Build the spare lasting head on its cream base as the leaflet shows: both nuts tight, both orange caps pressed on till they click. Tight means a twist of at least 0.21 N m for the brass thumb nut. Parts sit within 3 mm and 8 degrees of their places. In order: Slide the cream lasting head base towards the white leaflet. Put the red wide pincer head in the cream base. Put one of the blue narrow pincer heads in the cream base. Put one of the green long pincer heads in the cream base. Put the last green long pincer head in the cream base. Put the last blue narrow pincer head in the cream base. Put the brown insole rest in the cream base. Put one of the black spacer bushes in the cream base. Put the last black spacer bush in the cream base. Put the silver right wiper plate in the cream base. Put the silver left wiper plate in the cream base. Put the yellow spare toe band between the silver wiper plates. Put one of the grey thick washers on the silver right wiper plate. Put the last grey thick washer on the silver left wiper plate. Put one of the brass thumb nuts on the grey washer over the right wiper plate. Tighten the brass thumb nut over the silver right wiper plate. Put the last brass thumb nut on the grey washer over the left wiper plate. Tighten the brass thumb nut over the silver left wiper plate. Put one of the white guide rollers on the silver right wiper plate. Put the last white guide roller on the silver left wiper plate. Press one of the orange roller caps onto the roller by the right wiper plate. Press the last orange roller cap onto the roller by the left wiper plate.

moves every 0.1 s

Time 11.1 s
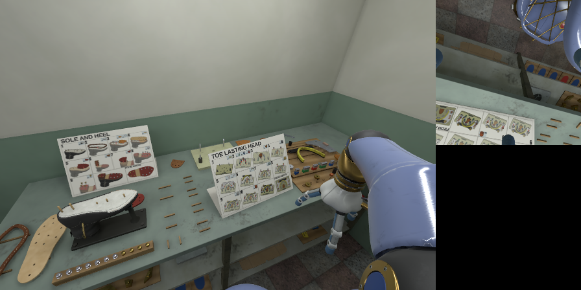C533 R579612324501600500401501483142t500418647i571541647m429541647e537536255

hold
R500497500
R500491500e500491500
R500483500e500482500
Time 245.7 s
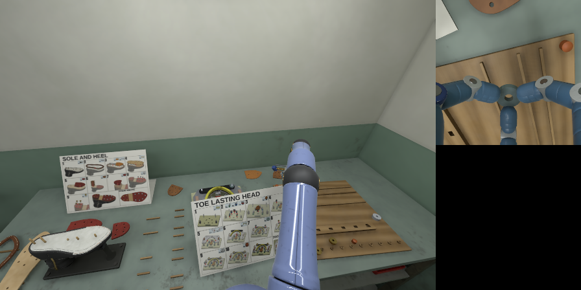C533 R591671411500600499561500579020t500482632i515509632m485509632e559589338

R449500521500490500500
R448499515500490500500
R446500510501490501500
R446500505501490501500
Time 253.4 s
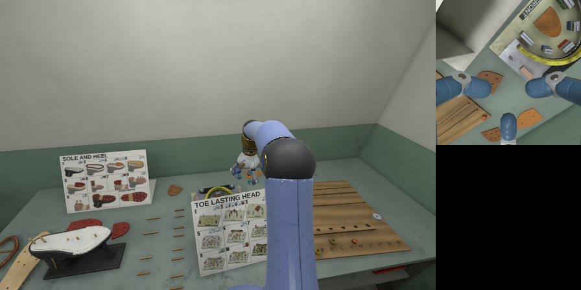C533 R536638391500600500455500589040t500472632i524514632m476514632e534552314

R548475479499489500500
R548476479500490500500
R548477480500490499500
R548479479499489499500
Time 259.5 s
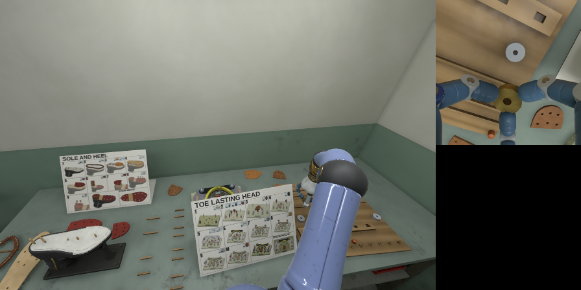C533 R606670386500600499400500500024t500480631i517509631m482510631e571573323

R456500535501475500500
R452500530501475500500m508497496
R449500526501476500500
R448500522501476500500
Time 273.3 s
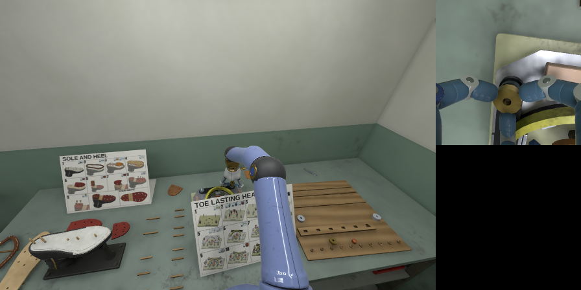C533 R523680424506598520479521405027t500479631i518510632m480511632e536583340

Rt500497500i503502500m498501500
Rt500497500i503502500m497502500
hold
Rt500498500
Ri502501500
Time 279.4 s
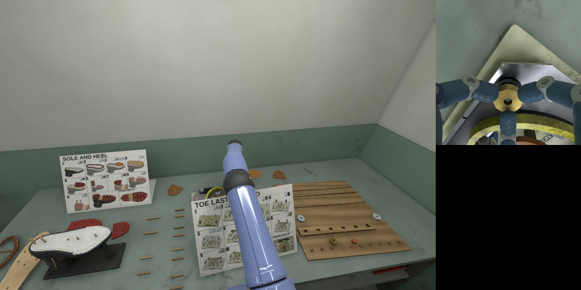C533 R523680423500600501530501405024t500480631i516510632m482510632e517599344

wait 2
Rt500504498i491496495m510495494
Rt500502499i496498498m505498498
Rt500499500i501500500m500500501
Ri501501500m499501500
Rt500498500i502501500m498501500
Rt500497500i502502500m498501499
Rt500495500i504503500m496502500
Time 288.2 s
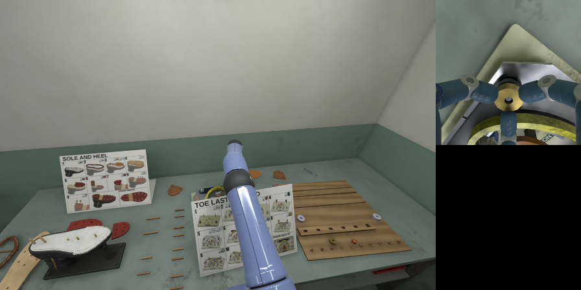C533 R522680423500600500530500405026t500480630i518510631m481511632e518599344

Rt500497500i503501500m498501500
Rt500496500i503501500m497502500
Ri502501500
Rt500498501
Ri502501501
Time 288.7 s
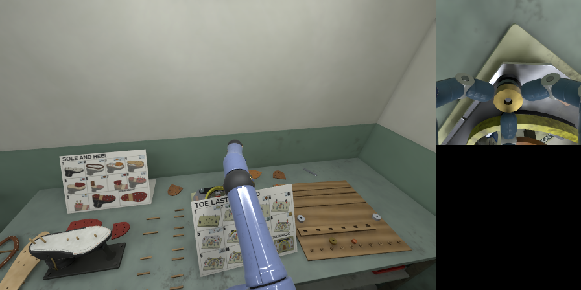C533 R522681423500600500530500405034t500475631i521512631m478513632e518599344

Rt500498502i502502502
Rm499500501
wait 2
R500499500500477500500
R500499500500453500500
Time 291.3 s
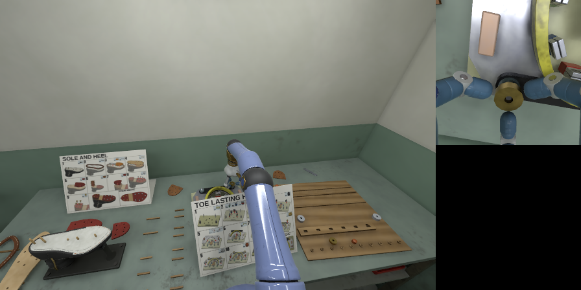C533 R522681423501600499400501501037t500474632i522513633m477513633e531598345

R500500500501441501500
R500500500501441501500
R500500500500442500500
R500500500500442500500
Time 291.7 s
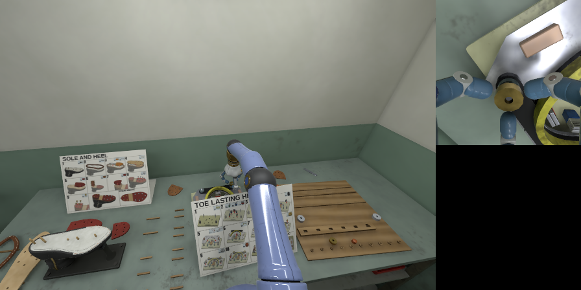C533 R522681423500600500425500433037t500474632i522513633m477513633e534598346

R500500500501442500500
R500499500501446501500
R500499500500465500500
R500500500500486500500
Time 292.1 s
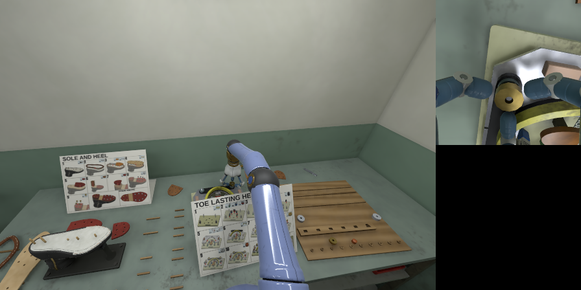C533 R522681423501600500489500401037t500474632i522513633m477513633e536599345

hold
Rt500503500i498498500m503499500
Rt500509500i493496500m508496500
Rt500501500i499499499m501499499
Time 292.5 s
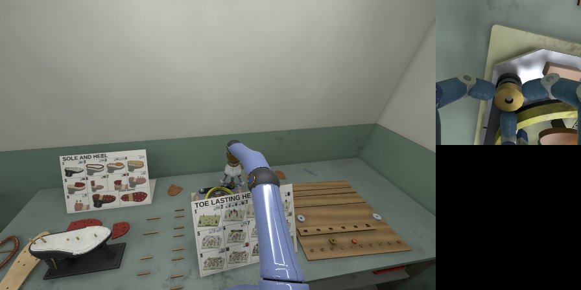C533 R522680423500600501490501401028t500479632i519511633m481511633e536598345

Rt500503498i496498497m504497497
Rt500504497i493496495m507496495
Ri492496496
Ri494497497
Rt500502500i495497498m505498498
Rt500502499m505497497
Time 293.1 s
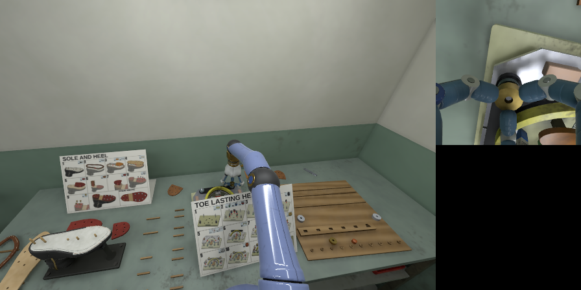C533 R522680423500600501489501401024t500480631i518510631m483510631e536598345

hold
Ri494497497
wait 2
R500500500500524500500
R500500500500547500500
R500500500499558500500
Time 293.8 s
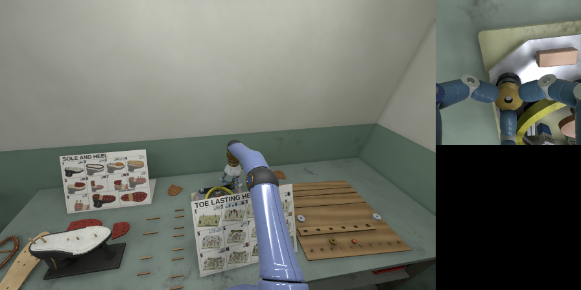C533 R522680423500600501459501409024t500480631i518510631m483510631e535598345

R500500500499558500500
R500501500499558499500i494498497
R500501500500558499500
R500500500500559499500
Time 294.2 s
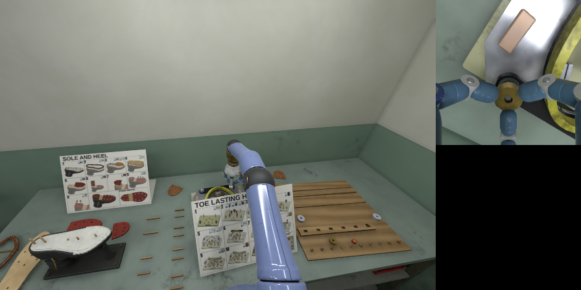C533 R522680423501600500402501480024t500480631i518509631m483510631e533598345

R500500500500559500500
R500501500500558500500
R500501500500558500500
R500501500499558500500
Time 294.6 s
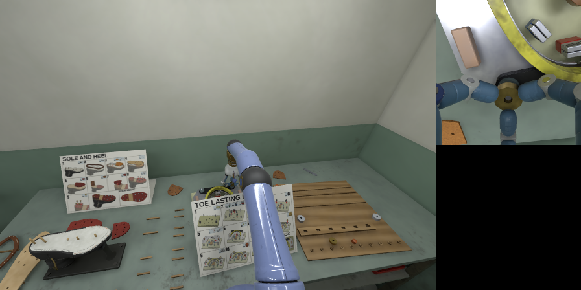C533 R522680423500600500420500559024t500480631i518509631m483510631e530597345

R500500500499558500500
R500500500500558500500t500503499
R501501500500559499500t500504498i493498496m506497496
R501501500500558500500i492498496m507496496
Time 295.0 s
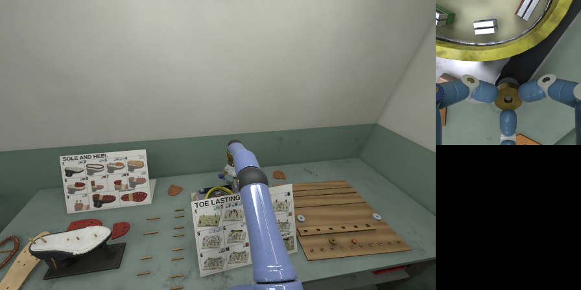C533 R522680423500600500490500600024t500480631i518510631m483510631e527597345

R501501500500558500500t500505498i491497496
R500501500500558500500i491497495m508495495
R500501500499558499500
R501501500499558500500t500505497
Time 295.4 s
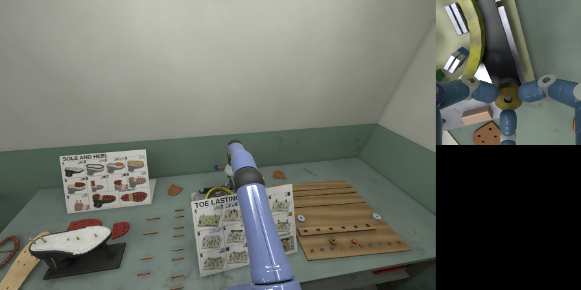C533 R522681423499600500567501574024t500480631i518510631m482510631e525597345

R501501500500559500500
R501501500500559499500
R500501500500559499500
R500501500500558499500
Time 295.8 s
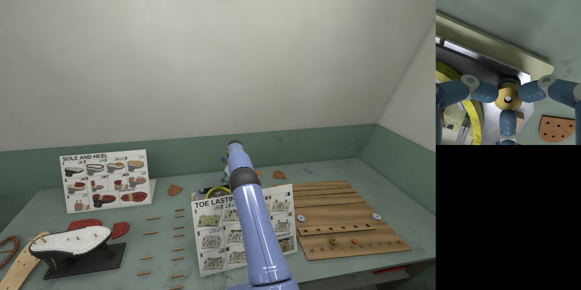C533 R522681423500600500600500509024t500480631i518510631m482510631e522597344

R501500500500558500500
R501501500500558500500
R501501500500558500500
R500501500499558499500
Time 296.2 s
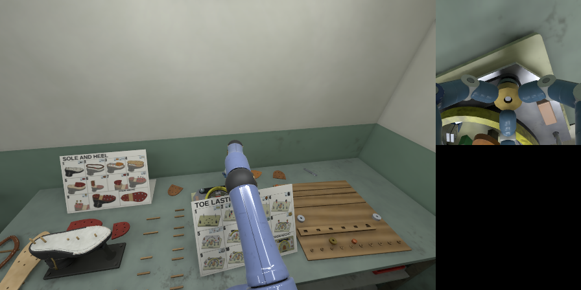C533 R522681423500600501566501425024t500480631i517510631m482510631e519598344

R500501500499555499500t500504498i494498497m506497496
R500500500500535500500t500501499i498499499m502499499
Rt500499500i501500500m499500500
R500500500500502500500t500498500i501501500
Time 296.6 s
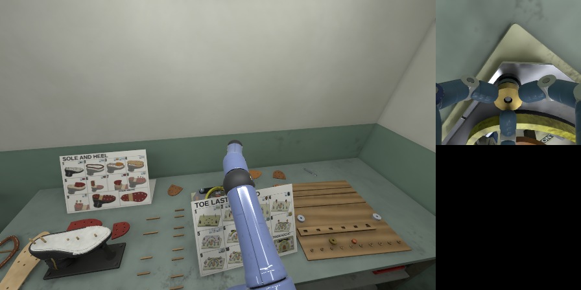C533 R522681423500600501530501405025t500480631i518510631m482510631e517598344

Rt500497500i502501500m498501500
Rt500497500i503502500m498501500
Rt500497500i503502500m497502500
R500500500t500497500
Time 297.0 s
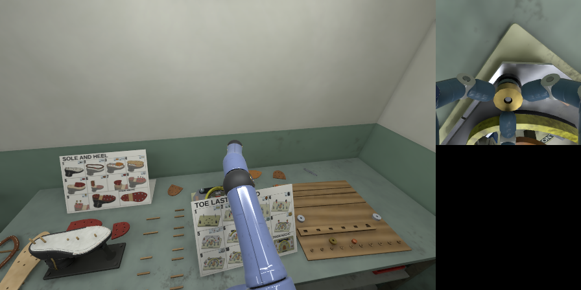C533 R522681423500600501530500405031t500476631i520512631m479511631e517599344

Rt500498501i502501501m498502501
Rt500498501
Rt500499501m499501501
Rt500499501i501501501
Ri501501501
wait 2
R500500500500477500500
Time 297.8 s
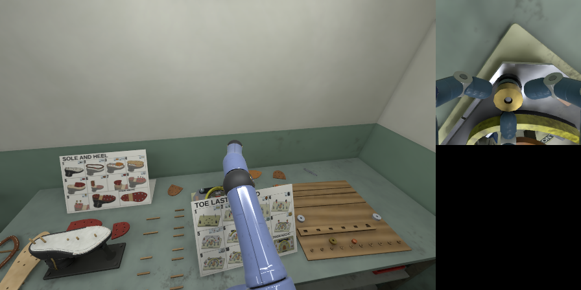C533 R522681423500600501530500405036t500473632i522513632m478513632e517599344

R500500500500453500500
R500500500500442500500
R501500500500441500500
R501500500500442501500
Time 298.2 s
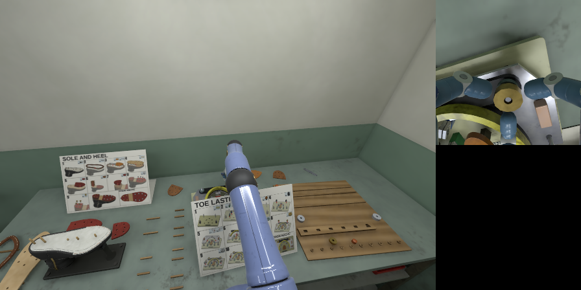C533 R522681423500600500586500450036t500473632i522513632m478513632e520598344

R500499500500441501500
R500499500501441500500
R500500500501442500500
R500500500500442501500
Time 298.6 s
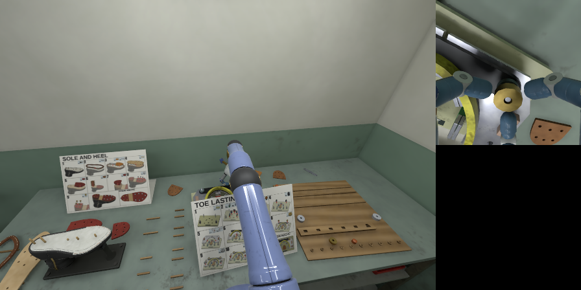C533 R522681423500600501595500531036t500473632i522513632m478513632e523597344

R501500500500442501500
R500500500500441500500
R500499500500442500500
R499500500500443500500
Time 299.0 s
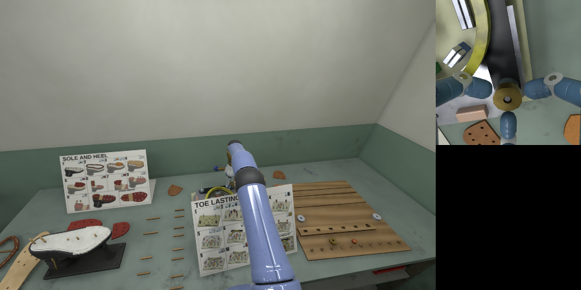C533 R522681423500600500541500591036t500473632i522513632m478513632e526597345

R500500500500442501500
R500499499500442501500
R500499500500442500500
R500500500500442500500
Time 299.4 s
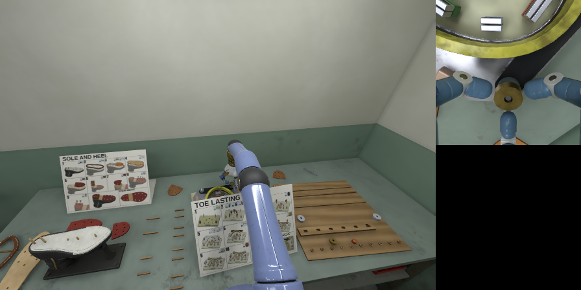C533 R522681423500600500460500592036t500473632i522513632m478513632e528598345

R500500500500441500500
R501500499500442500500
R500500499500442500500
R499500500500442501500
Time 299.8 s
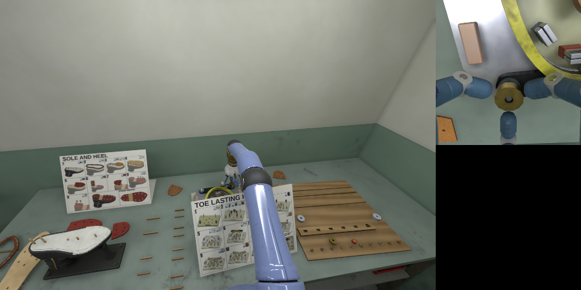C533 R522681423501600499405501531036t500473632i522513632m478513632e531598345

R500500500500442501500
R500500500500441501500
R500500500501442500500
R500500500501442500500
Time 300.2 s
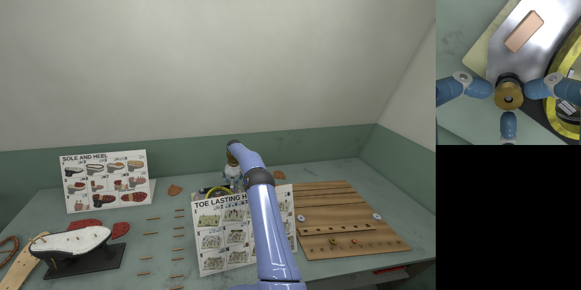C533 R522681423501600500413500450036t500473632i522513632m478513632e533599345

R500499500500442500500
R500500499500441500500
R500500500500446501500
R500499500500465501500
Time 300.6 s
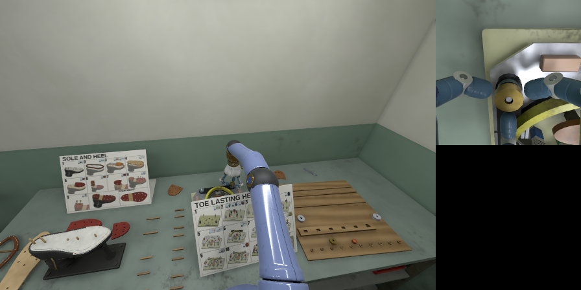C533 R522681423501600500478500403036t500473632i522513632m478513632e536599346

hold
hold
Rt500503500i498499500m502499500
Rt500509500i493496500m507496500
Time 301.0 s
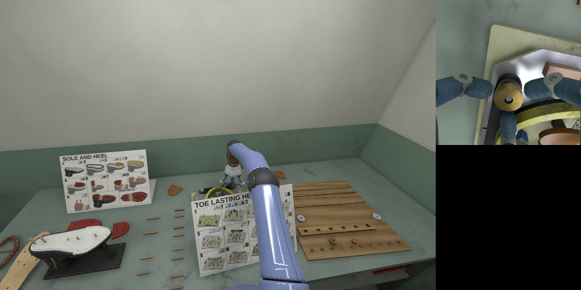C533 R522681423500600500489500401036t500474632i522513632m478513632e536599346

Rt500501500i499499500m501500500
Rt500503499i496497498m504498498
Rt500498500i497498500m500500501
Rm499500501
Rt500499500i500500501m500500501
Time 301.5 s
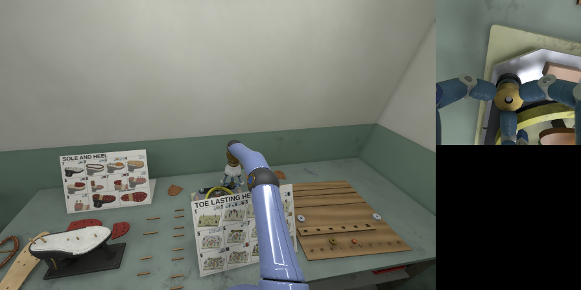C533 R522681423500600500489500401027t500477632i517510633m481511633e536599346

Rt500503498i497498497m504498497
Rt500506497i493496495m508495495
Rt500508496i490495493m510494493
Rt500503499i494497497m506497497
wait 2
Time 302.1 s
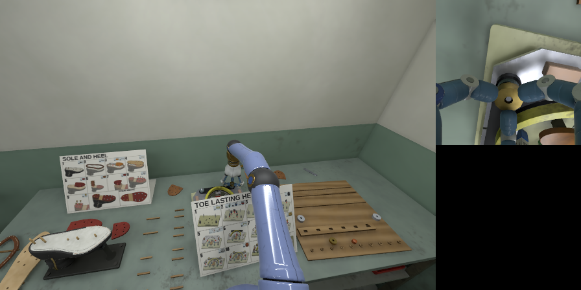C533 R522681423500600500489500401024t500480631i517510631m483510631e536599346

R500500500500523500500
R500500500500546499500
R500500500500557499500t500503498i493497496
R500500500500558499500t500504498i492496495m507495496
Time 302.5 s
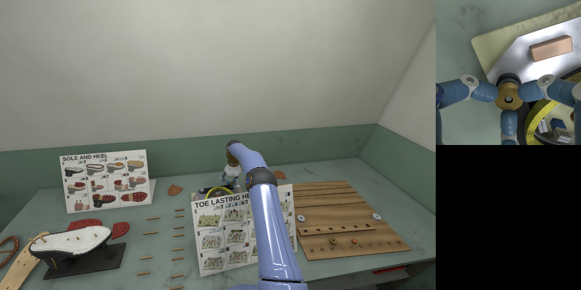C533 R522681423501600500433501426024t500480631i517509632m483510631e535598345

R500500500500559500500t500505497i491496494m508495495
R500500500500558500500i490496494
R500500500499558500500
R500500500499558500500
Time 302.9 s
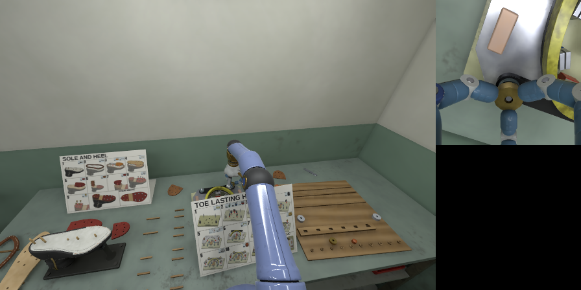C533 R522681423500600499400500500024t500480631i517509632m483510631e532598345

R500500500500559499500
R500500500500559499500
R500500500500559500500
R500500501500558500500
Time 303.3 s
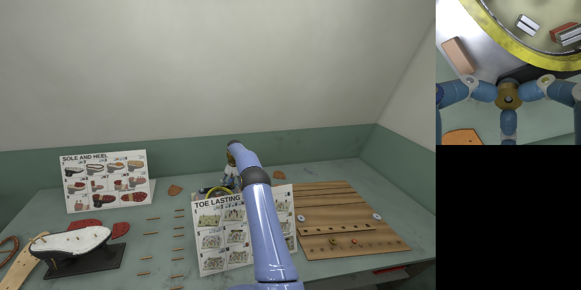C533 R522681423500600500433500575024t500480631i517509632m483510631e529597345

R500501501500558500500
R500501500499559500500
R500500500499558500500
R500500500500558500500
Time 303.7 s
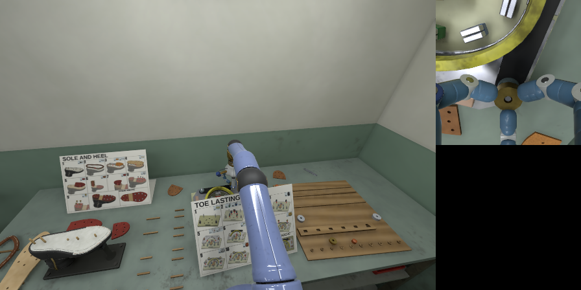C533 R522681423499600499511501599024t500479631i517509632m483510631e527598345

R500501500500558499500
R500501500500559499500
R500501501500559500500
R500500501500557500500
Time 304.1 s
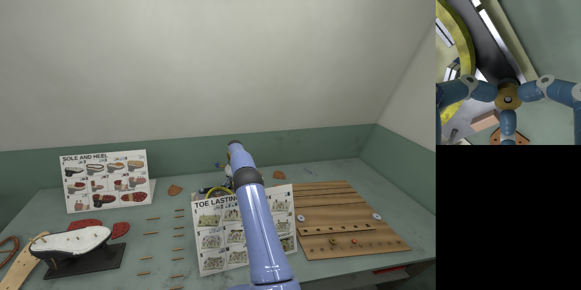C533 R522681423499600500581500558024t500479631i517509631m483510631e524597345

R500500500500558500500
R500501500500558500500
R500501500500558500500
R500500501499559499500
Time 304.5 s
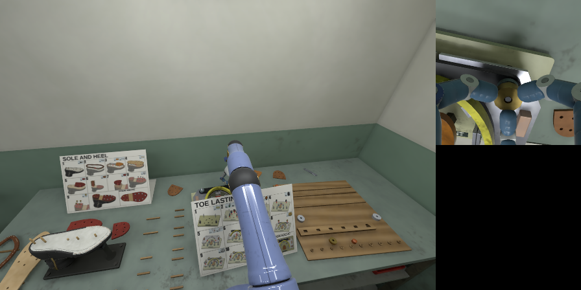C533 R522681423499600501598501479024t500480631i517509631m483510631e521597344

R500501501499558499500
R500501501500558500500
R501501500500559500500m510495494
R501501500500555499500t500504498i493497496m507496496
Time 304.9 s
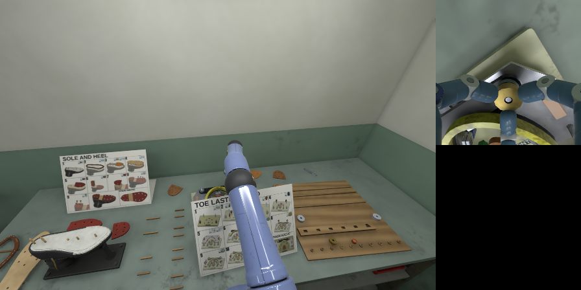C533 R522681423500600501550501413024t500480631i517510631m482510632e519598344

R500500500500535499500t500501500i497499499m503499499
Rt500499500i501500500m499500500
R500501500500502500500t500498500i501501500m499501500
Rt500497500i502501500m498501500
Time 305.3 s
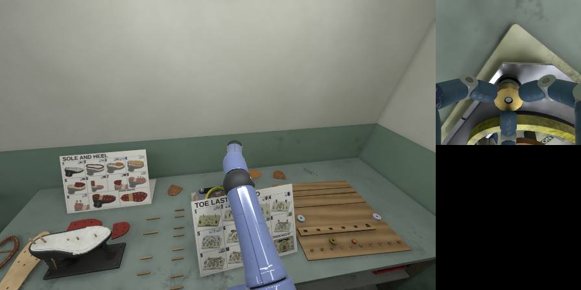C533 R522681423500600501530501405026t500479631i518510632m481511632e517599344

Rt500497500i502502500m497501500
Rt500497500i503502500m496502500
hold
R500499500t500498500i503502500
Rt500498501m499501501
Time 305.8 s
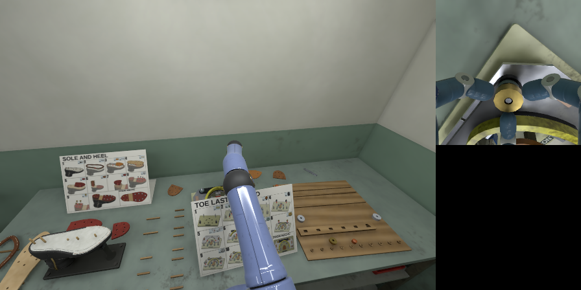C533 R522681423500600501531501405034t500475631i521513632m477513632e517599344

Ri502501501
hold
Rt500500501
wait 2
R500500500500477500500
R500500500500454500500
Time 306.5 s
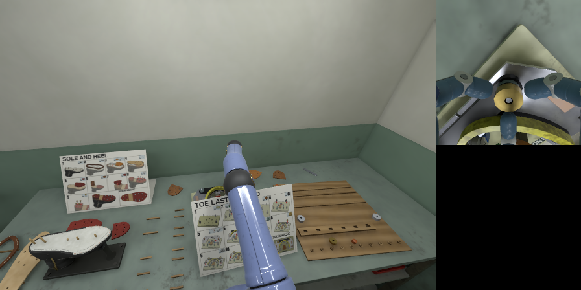C533 R522681423500600501550500414037t500474633i523513633m477513633e518599344

R501500500500443500500
R501500500500442501500
R500500500500441501500
R500499500500442500500
